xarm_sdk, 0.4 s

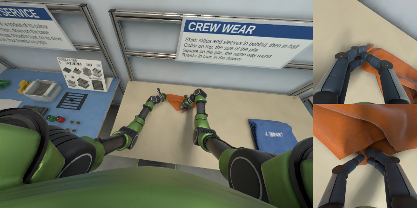R 567 -212 820, 0 -1 -100, 24 -97 1, 5, tips 0 -10 146, 12 12 147, -12 12 147. L 686 2 845, 67 -7 -74, 22 -93 28, 0, tips 0 -4 142, 12 -4 147, -12 4 142. Base. Head 6 60. Camera 100 6 1698, 49 5 -87, 10 -100 0
right.set_servo_cartesian([566.7, -211.6, 819.8, 179.5, 0.1, 14.1])
right.set_gripper_position(32)
right.move_thumb(0.0, -9.7, 146.4)
right.move_index(11.5, 12.3, 147.3)
right.move_middle(-11.5, 11.9, 146.7)
left.set_servo_cartesian([685.5, 2.5, 844.7, 159.0, -37.6, 26.5])
left.set_gripper_position(0)
left.move_thumb(0.0, -3.7, 142.2)
left.move_index(11.5, -3.9, 146.7)
left.move_middle(-11.5, 4.0, 142.3)
base.move(0.0, 0.0, 0.0)
head.move(5.6, 60.2)

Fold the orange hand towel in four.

right.set_servo_cartesian([565.6, -211.5, 816.9, 179.7, 0.3, 14.1])
right.set_gripper_position(0)
right.move_thumb(0.0, -3.1, 144.1)
right.move_index(11.5, 7.1, 145.6)
right.move_middle(-11.5, 2.4, 145.6)
left.set_servo_cartesian([685.9, 2.3, 844.3, 159.0, -37.6, 26.5])
left.move_thumb(0.0, -29.5, 122.2)
left.move_index(11.5, 24.4, 129.5)
left.move_middle(-11.5, 20.1, 132.2)
head.move(5.5, 60.2)
